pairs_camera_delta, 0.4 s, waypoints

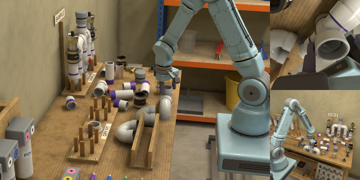R 117 4 1921, -3 90 43, 73 -27 63, 67. Base. Camera 903, 3 -91 -42

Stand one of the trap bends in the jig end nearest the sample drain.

position x=-1 y=-46 z=-33 rotation rx=+2.0 ry=-7.5 rz=-1.7
